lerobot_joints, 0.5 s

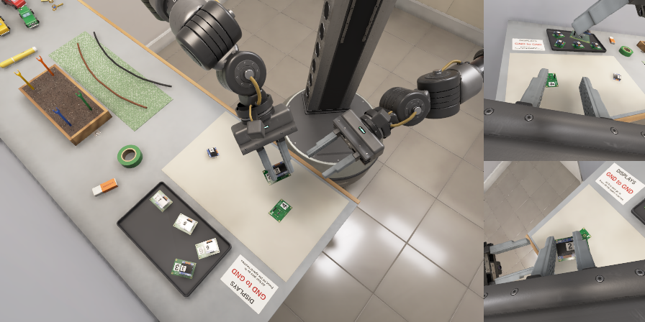R joints 45 60 -41 105 -62 -19 -80, 585 -360 990, 55 32 -77, 31 -94 -17, 26. L joints 45 -6 -72 71 -11 -19 -136, 553 -267 945, 41 -85 -33, -90 -44 1, 48. Torso joints 806. Camera 845 -427 1556, -45 -1 -89, 5 100 -4
{"right_j1.pos": 45.1, "right_j2.pos": 59.6, "right_j3.pos": -40.6, "right_j4.pos": 105.4, "right_j5.pos": -61.9, "right_j6.pos": -18.8, "right_j7.pos": -80.1, "right_grip.pos": 24, "left_j1.pos": 45.3, "left_j2.pos": -5.7, "left_j3.pos": -72.1, "left_j4.pos": 70.7, "left_j5.pos": -11.5, "left_j6.pos": -18.5, "left_j7.pos": -136.1, "left_grip.pos": 44, "t1.pos": 806.4}

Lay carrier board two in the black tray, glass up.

{"right_j1.pos": 43.5, "right_j2.pos": 61.5, "right_j3.pos": -40.5, "right_j4.pos": 90.1, "right_j5.pos": -54.2, "right_j6.pos": -22.0, "right_j7.pos": -87.8, "right_grip.pos": 1, "left_j1.pos": 44.3, "left_j2.pos": -3.0, "left_j3.pos": -71.3, "left_j4.pos": 75.8, "left_j5.pos": -12.4, "left_j6.pos": -20.7, "left_j7.pos": -136.0, "left_grip.pos": 44, "t1.pos": 805.8}
